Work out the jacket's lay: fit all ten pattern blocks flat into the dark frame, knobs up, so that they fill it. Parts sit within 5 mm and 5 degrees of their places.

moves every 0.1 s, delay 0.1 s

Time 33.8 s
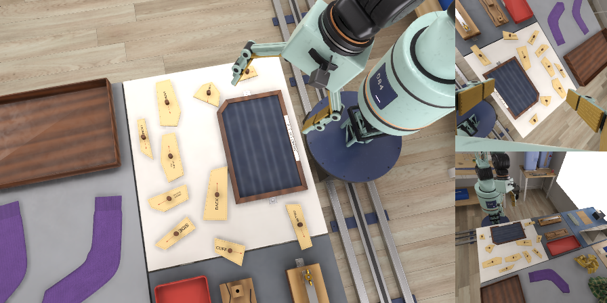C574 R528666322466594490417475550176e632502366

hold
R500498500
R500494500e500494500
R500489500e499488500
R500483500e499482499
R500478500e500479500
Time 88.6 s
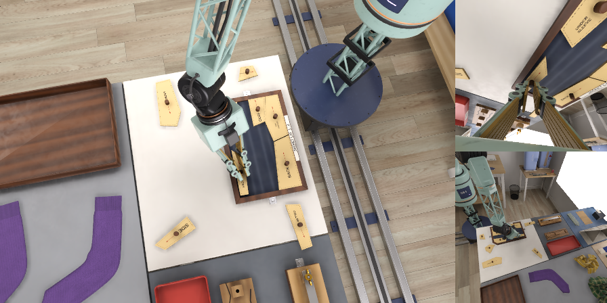C574 R515742302531585457582499557013e524559362

hold
R500500500500499501500
hold
R500501500
R500504500
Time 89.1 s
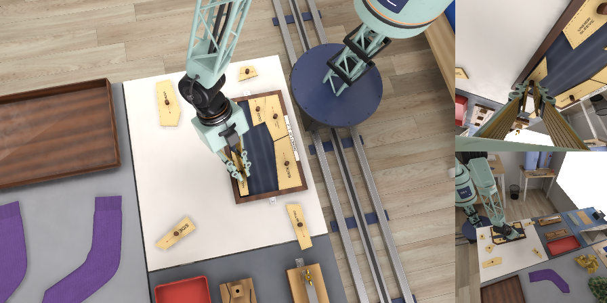C574 R515743302530585457581500558013e524560362

R500507499
R500508499
R499506499
R498504499
R498503498
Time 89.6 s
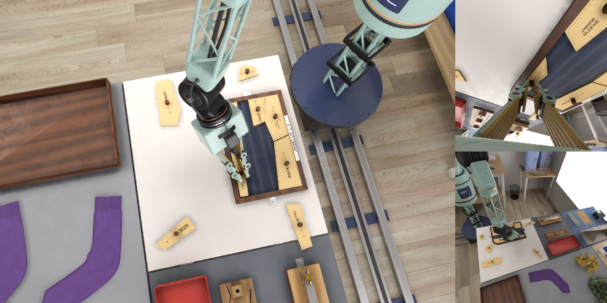C574 R515746301531585457581500558013e523563361

R498502499
R499501499
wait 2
R499500500500500500510
R499501500500500500508
hold
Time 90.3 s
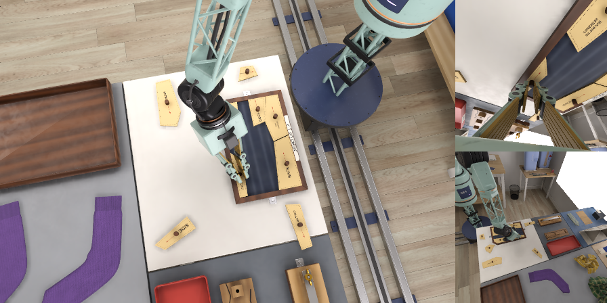C574 R515746301531585457581500558013e523564361

hold
hold
hold
R500492500
R500480500500501500500
R505474496500500500509
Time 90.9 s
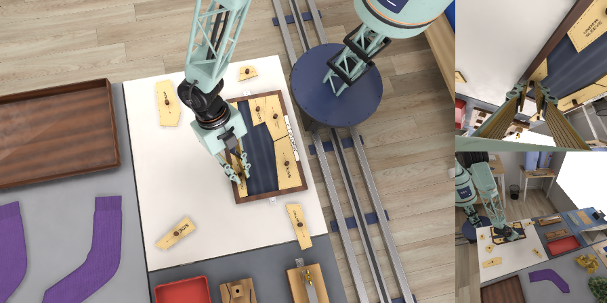C574 R515746301531585457581500558021e523564361

R515480488501497500500
R526489479501494500500
R535494472501493500500
R538497469501492500500
R539499467501491501500
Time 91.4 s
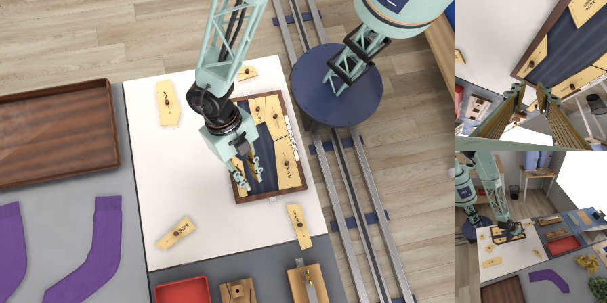C574 R524737293532585459578500563030e531555355

R539500468501491501500
R540500468501492500500
R540500468501492500500
R539500468500492501500
R537501471500492501500
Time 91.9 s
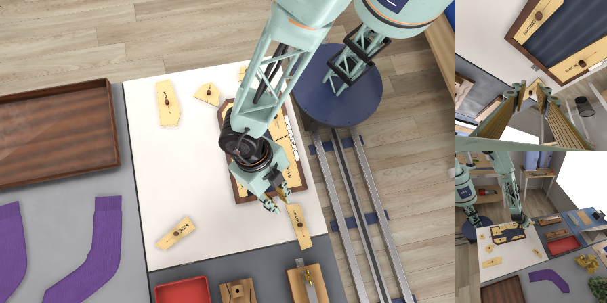C574 R544737276537587467567499574030e546555339

R533504475500493500500
R524508480499495500500
R516511487499497500500
R510515492
R504518496
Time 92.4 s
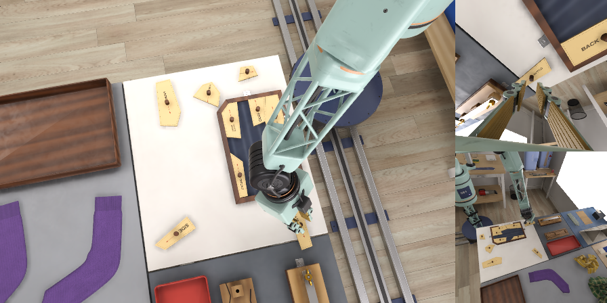C574 R559740263539588472559500581030e557559328

R502518498
R501515500499500500500
R500509500
R499504500500500500500
hold
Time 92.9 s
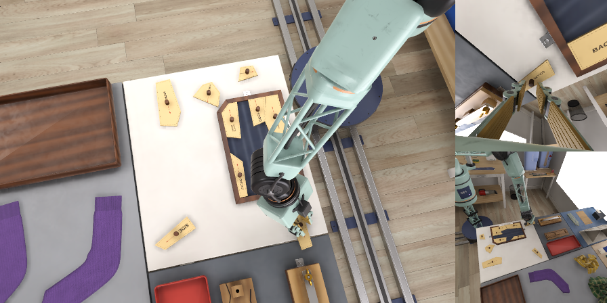C574 R560747262540587472558500581030e557566325

hold
hold
R500500500500500500470
hold
hold
hold
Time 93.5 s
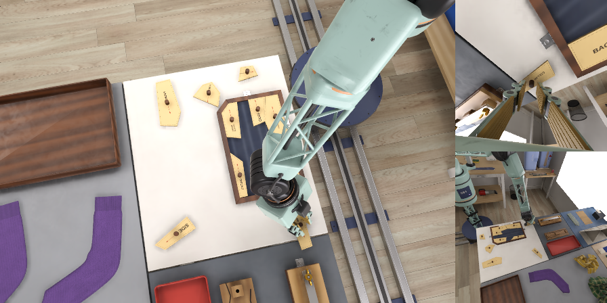C574 R560748262540587472558500581027e556567325

hold
hold
R500493500
R500482500
R500479500
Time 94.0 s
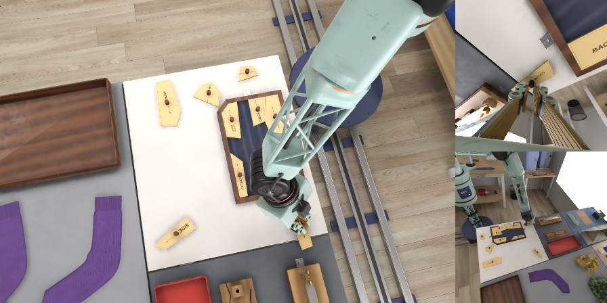C574 R560745262540587472558500581012e557564326

R500487500
R500498500
R500501500
hold
R499496503500503500500
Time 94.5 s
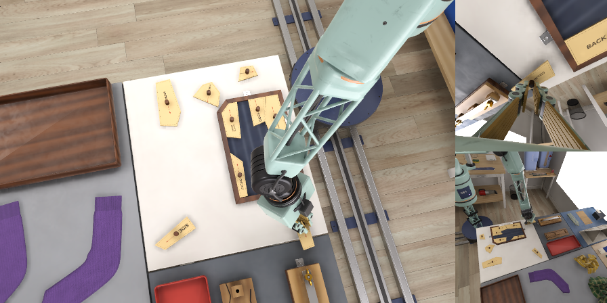C574 R560741262540587472558499581012e557561327

R497489507500507500500
R495485511500512500500
R493488515500516500500
R492495517500519500500
R491498517500519500500
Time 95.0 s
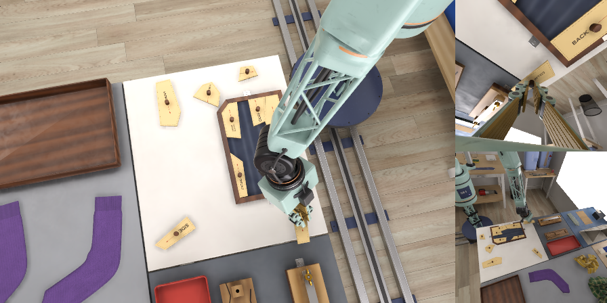C574 R558737267533587464573500568012e557554331

R492500518501519500500
R492501518502519500500
R492500518501520500500
R491500518501520500500
R491501518501520500500
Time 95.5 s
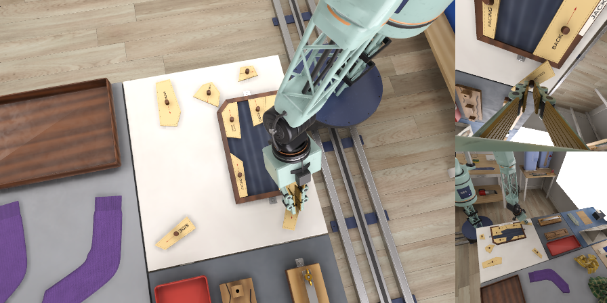C574 R554736277518587455593500537012e555548335

R492500518501519500500
R492500518501520501500
R492500517501520501500
R492501517501520501500
R491500517501520500500
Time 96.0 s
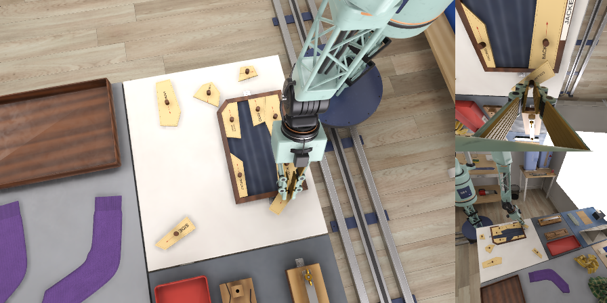C574 R549737286502588452600499502012e555545336

R491500518501520500500
R491500517500520501500
R492500517501520501500
R491500517501520501500
R491499516501520501500
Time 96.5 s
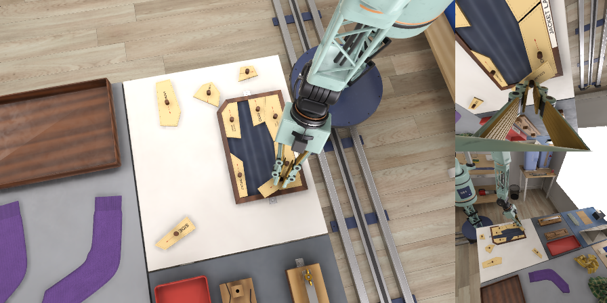C574 R545737296485588454594499467012e557545335

R491500517501521501500
R492500516501521501500
R492500516501521501500
R492500516501520501500
R491500516501520501500
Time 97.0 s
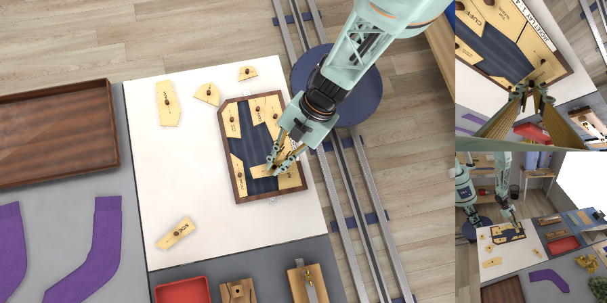C574 R541736305470588463576499435012e562544332

R491500516501521501500
R492500516501521501500
R492500516501521501500
R492500516501521501500
R492500516501520501500
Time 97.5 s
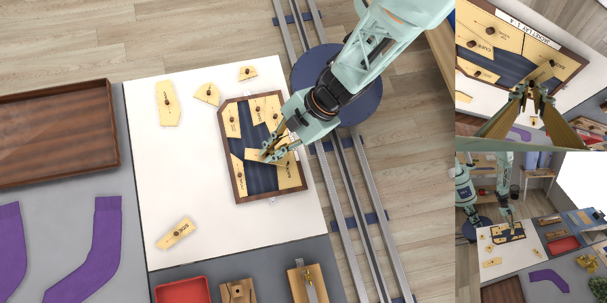C574 R536737315459588476548499412012e566544329

R492499516501520501500
R491500516501521501500
R491500516501521501500
R491500516501521501500
R491500516501520501500
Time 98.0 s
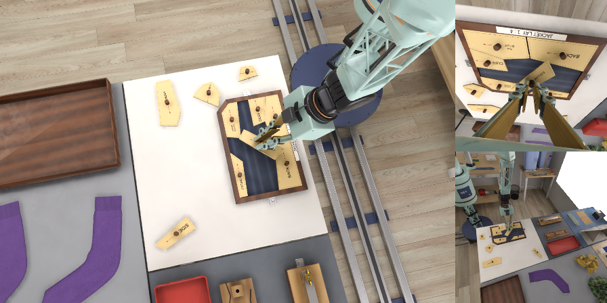C574 R532736324453588493513500401012e569544327

R491500515501520501500
R492500515501520501500
R491500515501521500500
R491500516501520500500
R491500516500520500500
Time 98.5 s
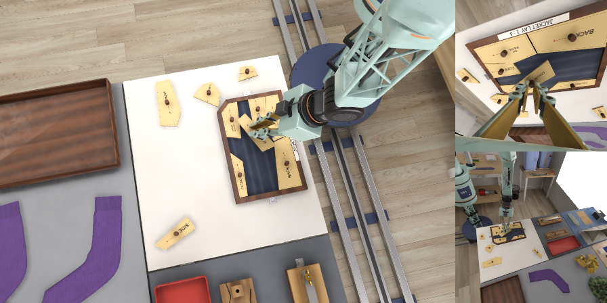C574 R528736334453588512477500403012e569544327

R491500517500520501500
R491500517500520501500
R491500517501520500500
R492502515501518500500
R493506513501515500500
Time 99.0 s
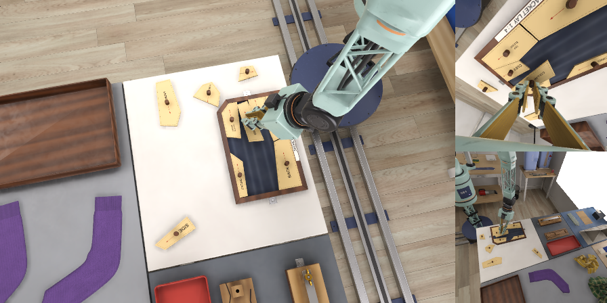C574 R523736343460588528444500417012e565545329

R495510509500511501500
R498514506500507501500
R499512503499504501500
R499507501
hold
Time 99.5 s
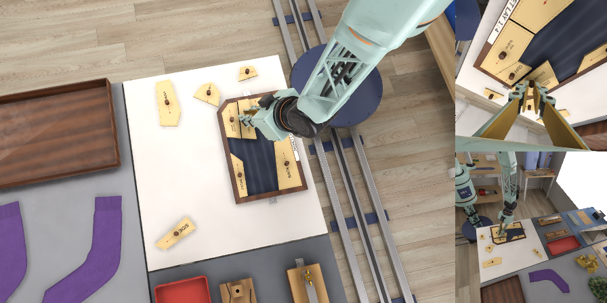C574 R521742346464587533432500427012e560551330

hold
hold
R500503500
R500506500
R500508500
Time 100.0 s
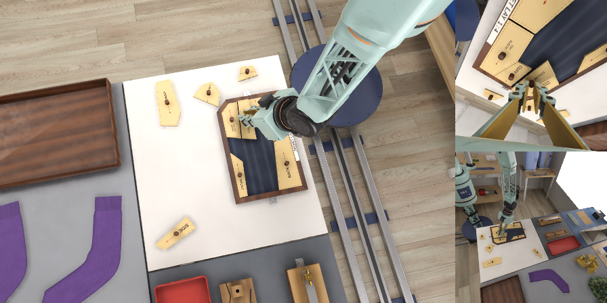C574 R521743346464587533432500427012e560551330

R500507500
R499505502
R498503504
R498502503
hold
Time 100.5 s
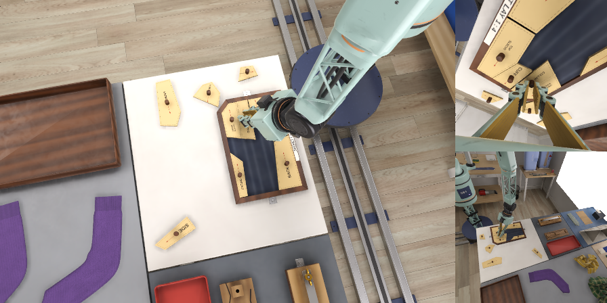C574 R521746347464587533432499427012e558554329

R500501500
hold
hold
hold
R500500501500500500510
R500500501500500500508
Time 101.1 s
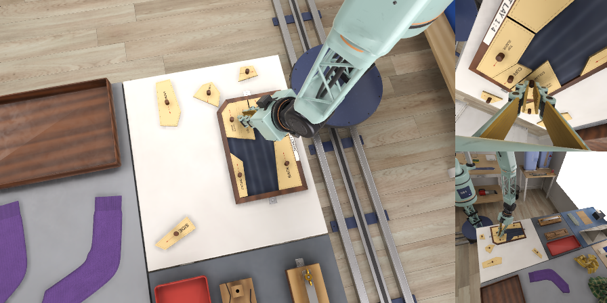C574 R521746347464587533432500427012e558555329

hold
hold
hold
hold
R500493499
R500481499
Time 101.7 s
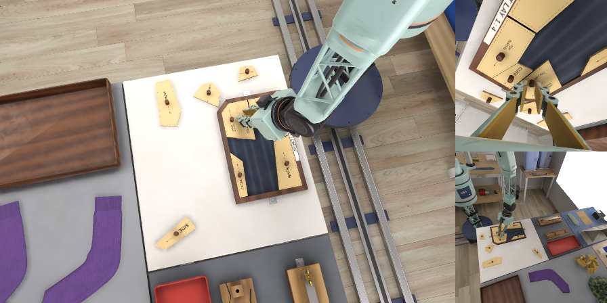C574 R521746348464587533432499427021e558555329

R500475506500497499509
R501480518500494499500
R500489529500492499500
R501495536500490499500
R500498539500489499500
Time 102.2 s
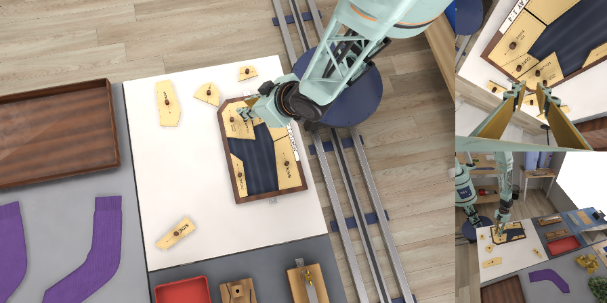C574 R521737354463588530437500422030e557545335

R501500540500489499500
R501500541500488499500
R501500543500487499500
R501501545500487499500
R501503541500488498500
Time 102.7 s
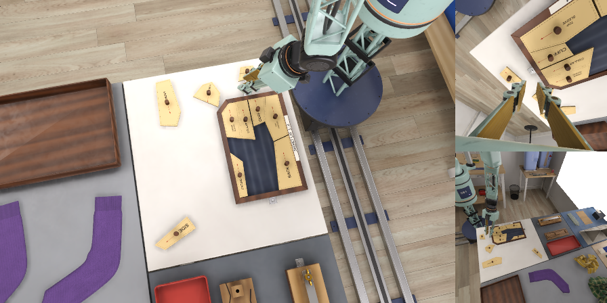C574 R522736375459589520456499410030e545544347

R501505535500490498500
R501509526501493499500
R501513517501495500500
R500517509
R500519505500499500500
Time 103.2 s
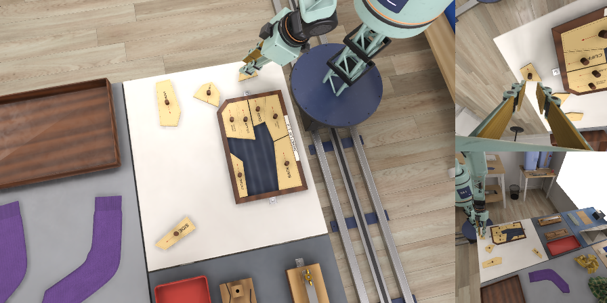C574 R523740392458590512472500404030e529551360

R500518502
R500514501
R500507500
hold
hold
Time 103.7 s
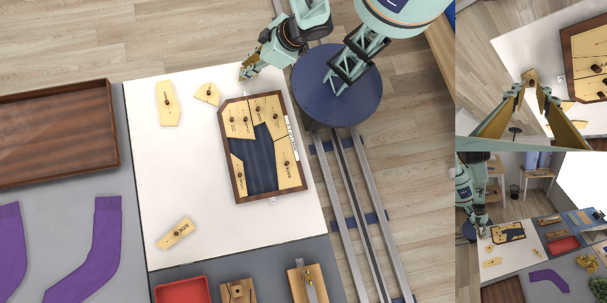C574 R523748393458590512473500404030e526561359

R500500500
R500501500500500500470
hold
hold
hold
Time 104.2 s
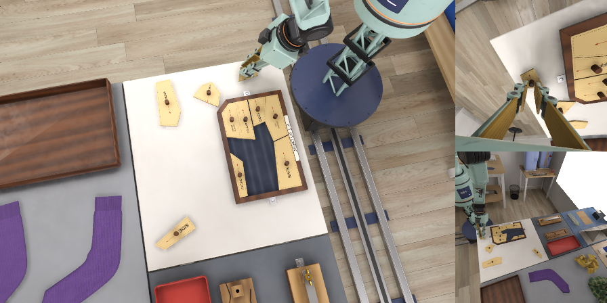C574 R523748393458590512473500404013e525561359

R500499500
R500490500
R500479499
R501474495500496500500
R502478490501492500500
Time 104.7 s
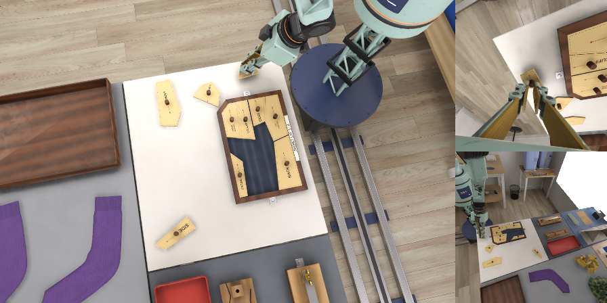C574 R523742393458590511473499404013e527556360

R503486483500487500500
R505492479500483500500
R505497477500481500500
R505499476499481500500
R505500476499481500500
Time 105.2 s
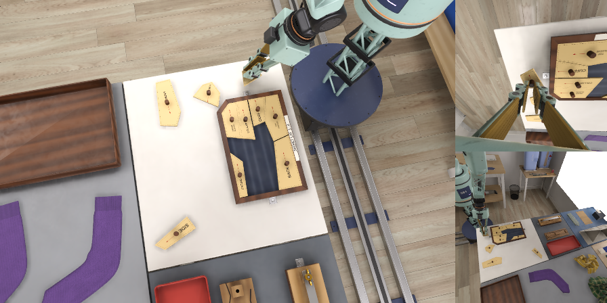C574 R525737383456590501500501400013e531549359

R505500476498480500500
R505500476499480499500
R505500477499480499500
R505500476499481499500
R505500476498481499500
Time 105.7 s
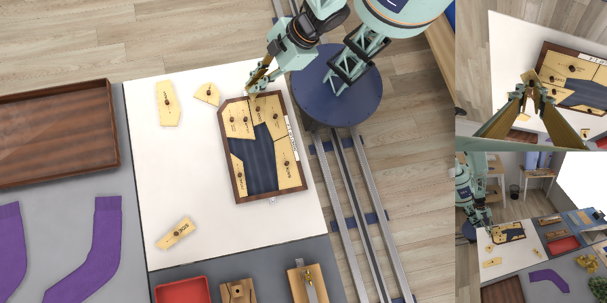C574 R528736370459590486535502406013e532549358

R505500476498480499500
R504500477498480499500
R504500477498480499500
R505500477499480499500
R506500477499480499500
